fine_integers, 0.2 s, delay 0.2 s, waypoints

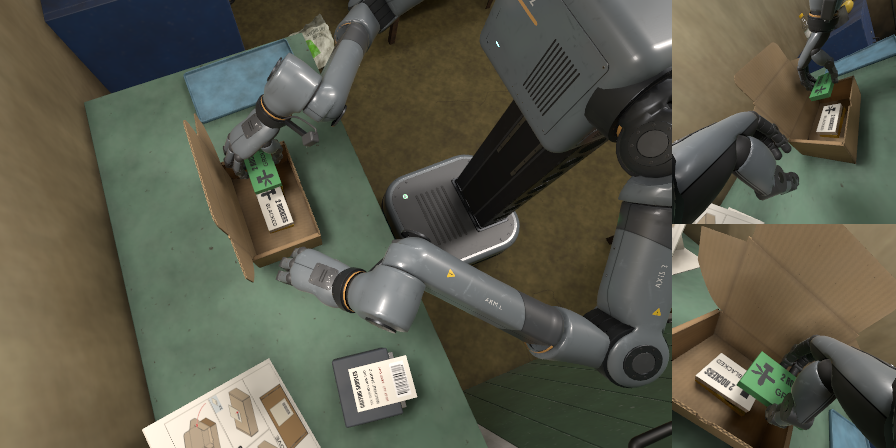R 606 -100 924, 0 0 -100, 100 1 0, 53, tips 17 12 124, 27 81 125, 6 81 125, -16 81 121. L 583 161 965, 12 -13 -98, -69 70 -18, 30, tips 17 -24 124, 26 -70 125, 6 -70 125, -15 -70 121. Base. Camera 579 294 1657, -10 -28 -96, -93 36 -1
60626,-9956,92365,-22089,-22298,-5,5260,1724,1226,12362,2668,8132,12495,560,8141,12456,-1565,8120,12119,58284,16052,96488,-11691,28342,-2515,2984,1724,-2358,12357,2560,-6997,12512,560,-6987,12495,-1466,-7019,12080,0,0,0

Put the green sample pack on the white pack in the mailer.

61204,-4836,91595,-22234,-22154,-26,3721,1831,3334,12060,2566,6956,12379,560,7545,12344,-1568,7746,12096,58341,16033,96524,-11681,28374,-2483,3027,1717,-2369,12357,2538,-7004,12510,560,-6992,12491,-1491,-6984,12075,98,-2,2
